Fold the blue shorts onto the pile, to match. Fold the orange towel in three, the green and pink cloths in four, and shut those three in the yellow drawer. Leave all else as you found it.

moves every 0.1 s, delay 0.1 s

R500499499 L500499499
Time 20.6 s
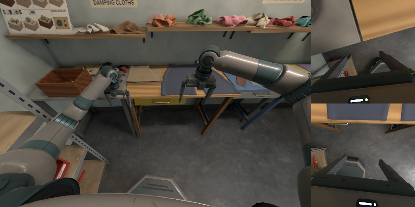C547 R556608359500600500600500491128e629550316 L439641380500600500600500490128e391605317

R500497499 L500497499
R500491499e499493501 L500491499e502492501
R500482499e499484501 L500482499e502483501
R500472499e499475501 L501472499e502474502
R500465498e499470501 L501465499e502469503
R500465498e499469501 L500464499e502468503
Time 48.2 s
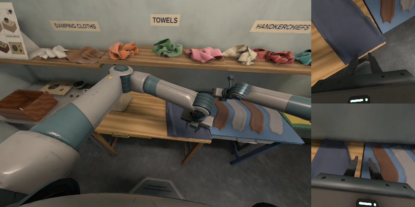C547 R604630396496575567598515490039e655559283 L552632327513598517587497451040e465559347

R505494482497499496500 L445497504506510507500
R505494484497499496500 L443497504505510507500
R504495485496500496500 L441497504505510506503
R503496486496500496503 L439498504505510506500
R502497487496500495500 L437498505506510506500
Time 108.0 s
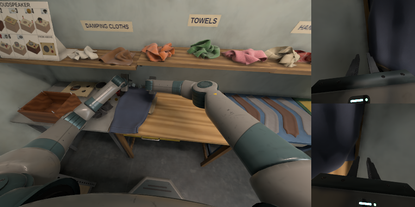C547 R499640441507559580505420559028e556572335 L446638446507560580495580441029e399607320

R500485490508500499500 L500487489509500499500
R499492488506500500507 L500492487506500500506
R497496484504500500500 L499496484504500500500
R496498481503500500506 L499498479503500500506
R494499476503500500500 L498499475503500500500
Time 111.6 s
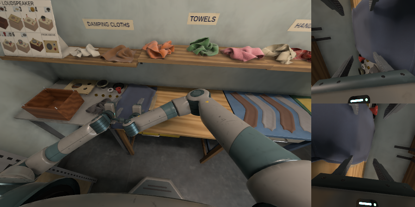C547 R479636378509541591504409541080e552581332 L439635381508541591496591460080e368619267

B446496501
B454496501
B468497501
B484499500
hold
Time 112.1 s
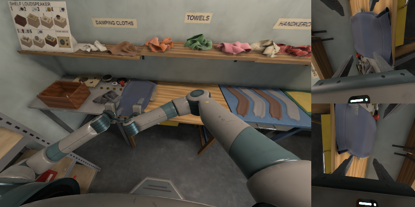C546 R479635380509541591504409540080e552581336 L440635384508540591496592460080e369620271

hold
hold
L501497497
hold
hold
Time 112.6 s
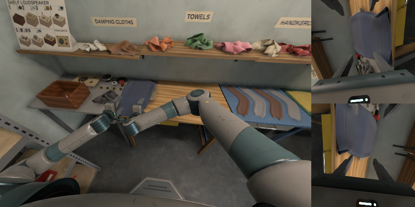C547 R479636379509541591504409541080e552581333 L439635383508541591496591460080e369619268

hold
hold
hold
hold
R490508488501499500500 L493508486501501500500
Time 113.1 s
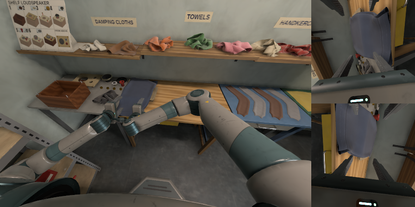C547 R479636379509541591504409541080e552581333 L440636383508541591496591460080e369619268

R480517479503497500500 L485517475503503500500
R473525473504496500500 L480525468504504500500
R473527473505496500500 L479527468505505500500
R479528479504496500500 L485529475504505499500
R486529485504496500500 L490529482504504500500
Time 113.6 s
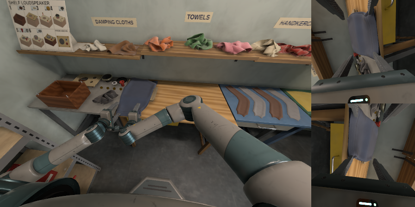C547 R470644371505536593502407536080e544589329 L433644373513536592495593464080e362616253

R492529492504497500500e495531484 L495529490504503500500
R496529496504498500500e500537481 L498530495504502500500
R499530500503499500500e504539479 L500529500
R501528502503500500500e502531482 L501528502503500499500
R502520503e501520488 L501520502
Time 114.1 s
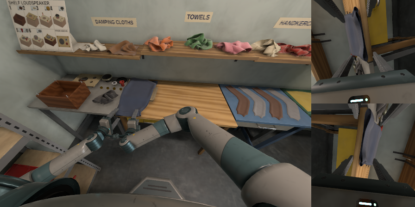C547 R468655369503532595501405532080e543600323 L431655371516532593494595468080e365620245

L501512501
hold
hold
hold
hold
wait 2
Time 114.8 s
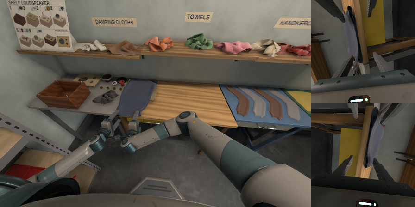C547 R468659370503531595501405531080e543605320 L432659372516531594495595469080e369624243

R501499500 L501498500
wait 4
R502503501 L500503501
R502508503499500500500 L500508502499500501500
R503512504 L500512504
R503512503 L501512504
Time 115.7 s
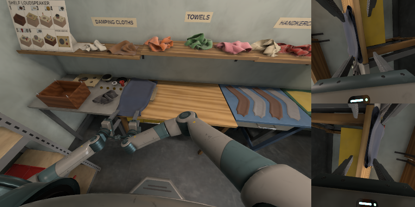C547 R468660371503531595501405531080e543605320 L431660372516531594495595469080e369624244

R502511502499500500500 L501511503499500500500
R502509502498499500500 L501509502498500500500
R501506501 L501506501
R502504501498500500500 L501504501498500500500
hold
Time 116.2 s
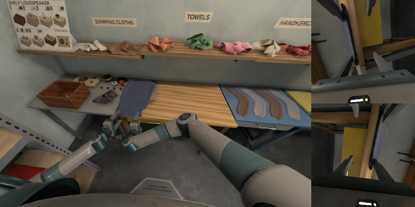C547 R469665372502533594501406533080e544607319 L432665374516533593494594467080e371626245

hold
R500499498502500500500 L500499498502500500500
R500499496504500500500e499508494 L500499496504500500500
R499499493505500500500e499513490 L500500494505500499500
R499500490506500500500e500516488 L500500492506500499500
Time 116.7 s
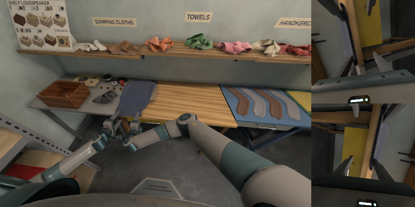C547 R469665372503532595501405532080e543607319 L431665374516532593495595468080e371626244

R499500487506500500500e499517487 L500500490506500499500
R500500486507500500500e499517486 L500500489506500499500
R499500486507500500500e499517486 L500499490506500499500
R500499488507500500500e499516486 L500499491507500499500
R500498490507500500500e498516486 L500497493508500499500
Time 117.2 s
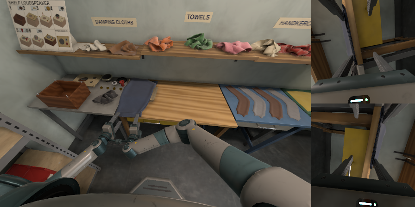C547 R468666368503524597501403524080e543615313 L431666371517524596496597476080e379632233

R500497492508500500500e498515486 L500496494509499499500
R500495493509500500500e498514486 L500493495509499499500
R500494494510500500500e497512488 L500494495509499499500
R499494495e498508491
hold
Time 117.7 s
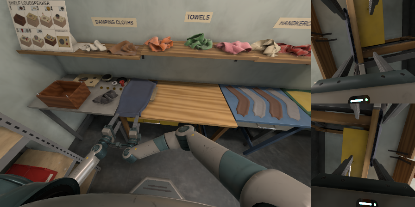C547 R468665365503514599501401514080e543620308 L431664369516513598497599487080e392639224

hold
hold
hold
hold
R502496504496500500500e507501501 L503492505498501500500e466486519
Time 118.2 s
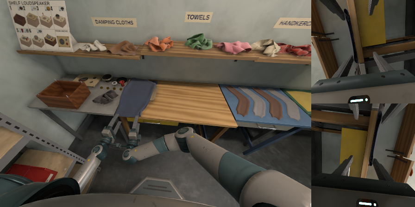C547 R468664365503511599501401511080e542621307 L431664369516511598498599490080e398642222

R503494510493500500500e513501502 L502492507493501501500e436470537
R503493514489500500500e515498505 L502492509490500501500e423460550
R502495514488500500500 L500498506487500502500
R502496512488500500500 L500499505487500502500
R502498510488500501500 L500500505487500503500
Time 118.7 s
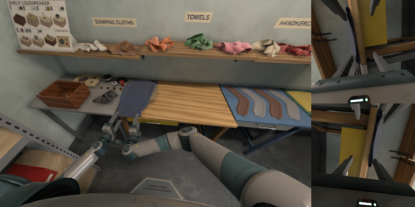C547 R468663368503520598500402520080e546621308 L432662371516519597497598482080e380633234

R502502508491500501500 L500505505489500503500
R502506507493500501500 L500509505492500502500
R502510505 L501512504495500501500
R502511504497500500500 L501512503496500501500
R501509502 L501508502
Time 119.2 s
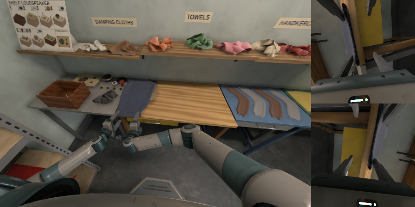C547 R469664372503532595501405532080e549619310 L431664373515532594495595469080e369624246

hold
R501502499500499500500 L500502499500500500500
R501502498501499500500 L500501499501500500500
R500502497502500500500 L500501497502500499500
R500502495502500500500 L500501496503500499500
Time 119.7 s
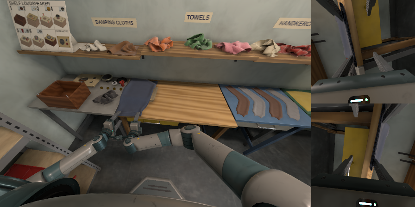C547 R469666373502533594501405533080e549620310 L431666374515533593494594467080e370625247

R500502492502500500500 L500501494503500499500
R500502490502500500500 L500501492503500500500
R500502488502500500500 L500501491503500500500
R499502486502500500500 L500502489
R499502484502500500500e496504496 L500501488503500500500
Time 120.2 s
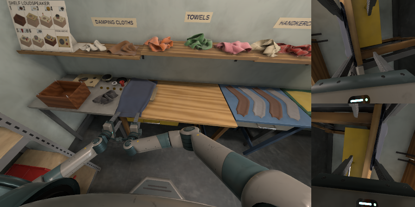C547 R469666371503529596501404529080e548621309 L431667373516529594495596472080e372627242

R499502483502500500500 L499501488
L500501490502500499500
R500502491
hold
hold
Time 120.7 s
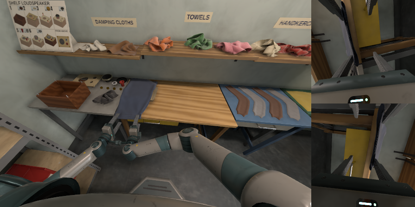C547 R468666366503526597501403526080e547622307 L431666369516526595496597475080e375629236

hold
R500497497502500500500 L501496499502500500500
R500493496505500499489 L501492499505500499490
R500489496507500499500 L501488498507500499500
R501489495507500499489 L501487498508500499486
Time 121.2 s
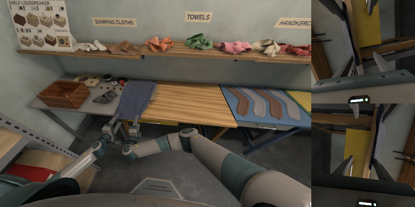C547 R468665366503523597501403523071e546622307 L431666369516523596496597477075e376630234

R500488496508499500500 L500487499508500499500
R501489497508500500490 L500488499508500499490
R500489499 L501489499
R501490499504500500491 L501490498504500500491
R500490499 L501491499
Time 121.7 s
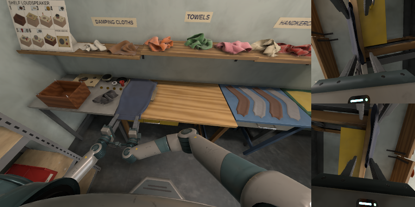C547 R468662365503513599500401513050e545623306 L431661369517513598498599487051e385636227

R501491500501500500492 L500492499501500500492
R501492500500500500500 L501492500
R501493500500500500491 L501492500500500500491
R501493500 L501492500
R501493500500500500492 L501493500500500500490
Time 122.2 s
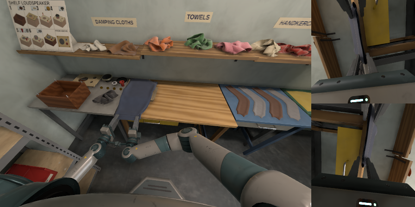C547 R468658365503512599500401512024e546622307 L431658369517512598498599488025e385635227

R501493500 L501494500500500500490
R501494500 L501494500
hold
hold
hold
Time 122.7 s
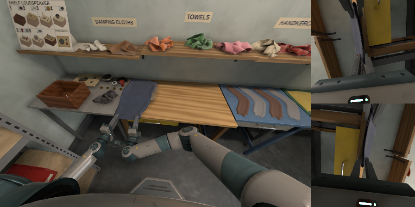C547 R468656365503512599500401512016e546621308 L431656369517512598498599488015e382634228

R500499499500500500492 L500498499500500500493
R500499499500500500492 L500498499500500500493
R500499499500500500493
L501499499
hold
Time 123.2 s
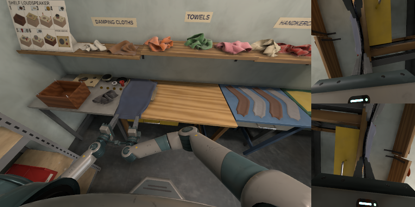C547 R468656365503512599500401512006e546621308 L431656369517512598498599488007e382633229

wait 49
R500495493498500501500 L499495494498500500500
R498492488496500501500e503507494 L498492488496500501500
R497489483494500500500e504507493 L497490482494500501500
R497489480494500500500 L497489479494500501500
R497488480494500500500e502508492 L497489479493500501500
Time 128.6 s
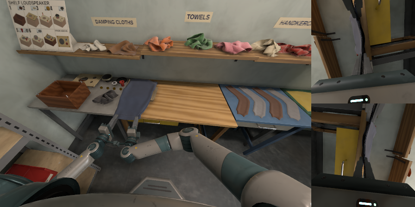C547 R467655363503516599501401516006e547622307 L431655367517516597497599485007e376629229

R497489480494500500500e502512488 L497489480493500501500
R497489480493500500500e501516483 L497489480493500502500
R497488481493500500500e500518480 L497489480493500502500
R497488480493500501500e499519478 L497488479494500502500
R497489481494500501500e497518478 L497489480494500501500
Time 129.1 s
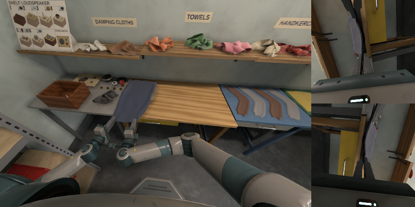C547 R466650355502527596500404527006e548628301 L429650358516526595496597474007e363616231

R498491486e497513483 L498492485
hold
L500497497499500500500
hold
hold
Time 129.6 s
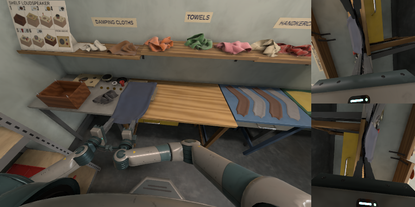C547 R465648351502531595501405531006e548632297 L428648354516530594495595470007e359612231

hold
R500499492e497507490 L500498494
R499499486e496513481 L499498490
R498499481e495516476 L498498487
R498499481e495514477 L498499487
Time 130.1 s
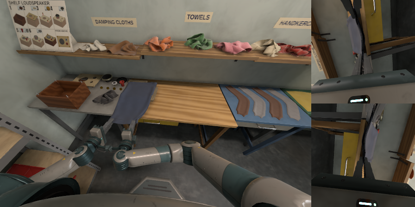C547 R465648349502531595501405531006e548633294 L428648353516531594495595470007e359611230

R498499485e495512481 L499499490
R499499490e496510484 L499499493
Re497507489
R500498497500500500500 L500498498
R501494500499500500500e498502496 L501495501499500501500
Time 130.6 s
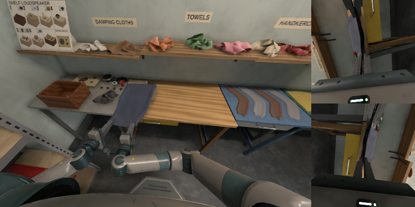C547 R464648344502531595501405531006e546638286 L427648350516531594495595470007e358610227

R501489504497500500500e497502496 L501490504497500501500
R502482511496500500500e496501496 L502482510496500501500
R503475516496500500500 L502474515495500501500
R504468522496500500500 L503468519495500501500
R504464525496500500500 L503464522495500501500
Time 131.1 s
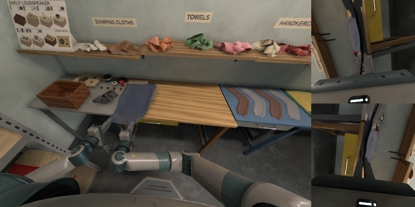C547 R464643348502535594501406535006e545638287 L427643353516535592494594466007e354604237

R504462527496500500500 L503463524496500501500
R504463527496500500500 L504463525496500501500
R503465527496500501500 L503465525495500501500
R503467527496500501500 L504467525495500501500
R504469529495500501500 L504469526495500501500
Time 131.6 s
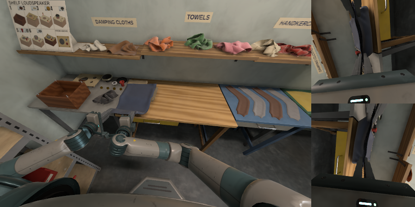C547 R465630357502540591501408540006e543633293 L428630362515540590493592461007e350599251

R504470529495500500500 L504469528496500501500
R504470531496500500500 L504470529496500501500
R504472531496500500500 L504471530496500501500
R504474531496500500500e494478523 L504474530495500501500
R504477531496500500500e496477523 L504477530495500501500
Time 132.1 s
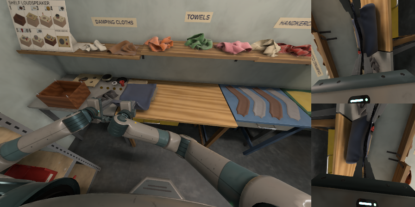C547 R466619370502546589501411546006e540626301 L429619373514546588492589455007e351595266

R504480531496500500500e499475525 L504479530496500501500
R504482530496500501500e500476523 L504482530497500500500
R504484530497500501500 L504483529497500500500
R504485530497500501500 L504485529497500500500
R504487530497500500500 L504486529497500501500
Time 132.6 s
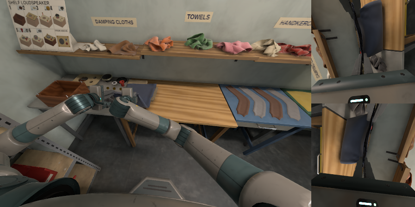C547 R468611382502551586502414551006e539617310 L431611386514551585492586449007e355595279

R504488530497500500500 L504488530497500501500
R504491530497500500500 L504490530497500501500
R504492528 L504492529
R504495520498500500500 L503494521
L502496511499500500500
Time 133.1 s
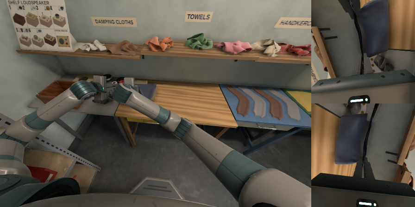C547 R469608394503555583502417555006e538610315 L432607398513555582491583446007e361595290

L501497503
R501498499
hold
hold
hold
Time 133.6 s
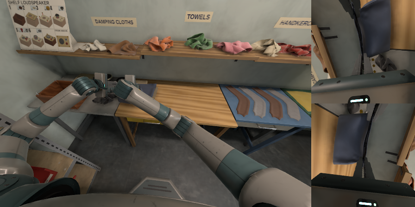C547 R469607397503556583501417556006e538609316 L432607401514556582491583445007e362595293

hold
hold
hold
hold
hold
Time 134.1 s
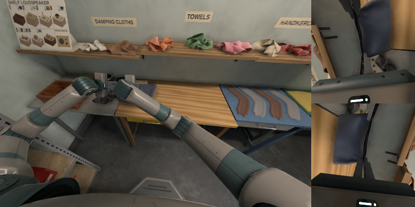C547 R469607397503556583501417556006e538609316 L432607401514556582491583445007e362595293

R502501509 L502501508
R503504518 L503504518
R504508526499500500500 L504508526
R504510528 L504510528499500501500
R504512527 L503512527
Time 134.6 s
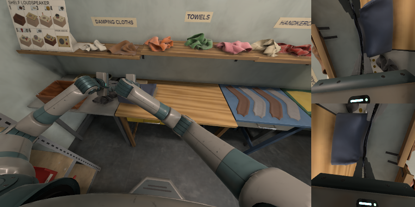C547 R470608402503556583501417556006e539608317 L433608405514556582491583445007e364596296

R503513525499499501500 L503514525
R503516523 L503516524499500500500
R503519522 L503519523
R503523521499500500500 L503522522
R503525521 L503525520
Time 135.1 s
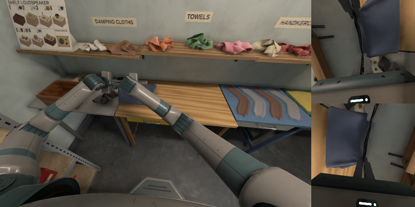C547 R470614412502558582501418558006e539606318 L433614416513558581491582443007e370599301

R503528519 L503528519500500500500
R503529517 L502529517
R503522511 L502522511499500501500
hold
hold
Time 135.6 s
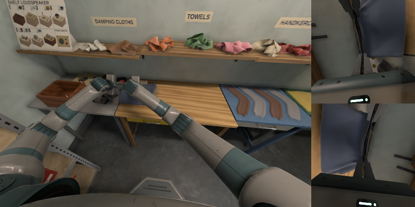C547 R471626420503558581501419558006e537606317 L434626424514558580490581442007e375603303

L501499499
hold
hold
R501499499499500500500 B503500500
B512500500
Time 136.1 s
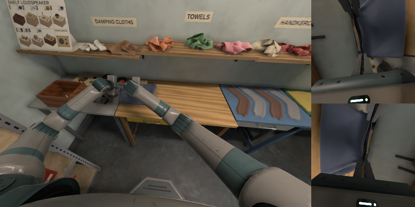C547 R471627421502558581501419558006e538606317 L434627424513559580490581442007e376603303

B524500501
B535500501
B543500501
B548501500
B547501501
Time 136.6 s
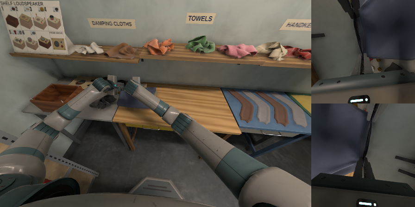C547 R471627421502559581501419559006e537606318 L434627425513559580490581442007e376604304

B542500501
B532500501
L501496496501500500500 B521500500
L501496497
hold
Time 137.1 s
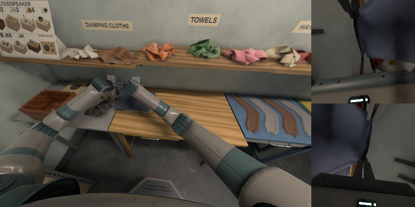C547 R471627420502559581501419559006e537606316 L434627423513559580490581442007e375603301

hold
hold
hold
hold
hold
